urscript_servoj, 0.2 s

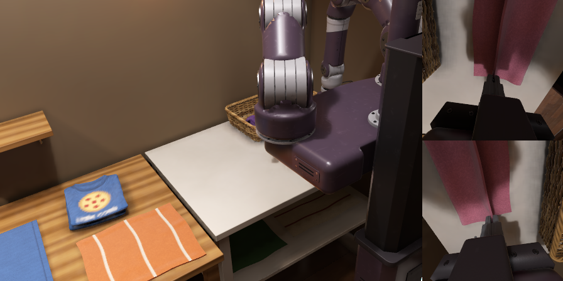R joints 15 50 36 88 1 5 -106, 397 -280 53, 1 0 -100, 100 0 1, 4. L joints -37 47 55 53 0 25 -53, 389 -56 53, 0 0 -100, -100 -1 0, 3. Torso joints 823. Base. Camera -541 664 806, 77 -37 -52, -49 -87 -10
servoj([0.2643, 0.8765, 0.6345, 1.5285, 0.0093, 0.0907, -1.8477]) # right
rq_move(245) # right
servoj([-0.6410, 0.8160, 0.9627, 0.9332, 0.0019, 0.4279, -0.9206]) # left
rq_move(246) # left
set_torso([0.823])
set_base([0.000, 0.000, 0.0000])

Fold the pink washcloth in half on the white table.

servoj([0.2567, 0.9112, 0.6157, 1.4863, 0.0060, 0.1167, -1.8371]) # right
rq_move(237) # right
servoj([-0.6294, 0.8553, 0.9396, 0.9025, 0.0016, 0.4416, -0.9315]) # left
rq_move(239) # left
set_base([0.000, 0.000, 0.0001])
